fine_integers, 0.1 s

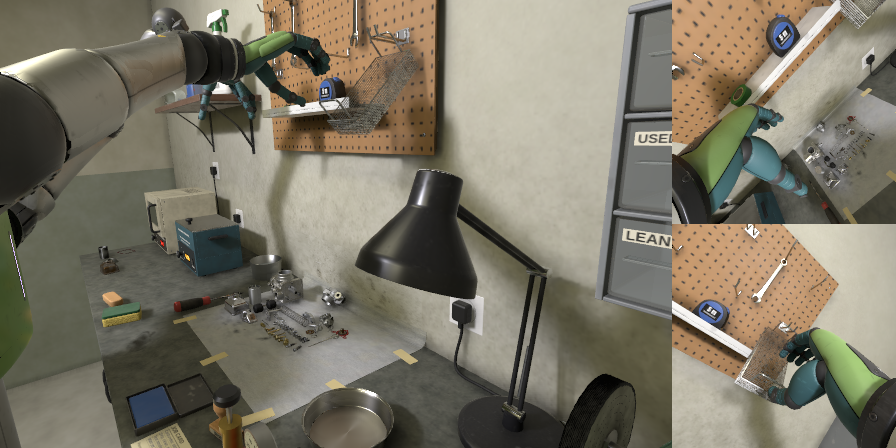R 647 -83 578, 79 19 -58, 57 13 81, 49, tips 15 15 124, 21 79 126, 4 79 125, -12 80 122, -28 82 110. L 538 225 544, 0 0 -100, -100 0 0, 96, tips 15 12 123, 21 -106 124, 4 -106 125, -13 -107 122, -28 -104 102. Camera 418 -795 496, 35 91 -23, 93 -36 -4
64651,-8307,57752,14788,18718,9620,4916,1515,1485,12430,2097,7886,12550,407,7916,12539,-1243,7980,12171,-2785,8216,10958,53838,22524,54431,22209,-22192,8,9600,1505,1200,12308,2110,-10564,12424,399,-10618,12530,-1254,-10691,12154,-2813,-10436,10222

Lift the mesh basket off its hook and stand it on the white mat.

64949,-8198,57451,14799,18717,9613,4570,1515,1785,12429,2097,7586,12550,407,7616,12539,-1243,7680,12171,-2768,8184,10961,53843,22533,54427,22209,-22190,9,9600,1505,1200,12308,2110,-10564,12424,399,-10618,12530,-1253,-10691,12154,-2813,-10437,10222
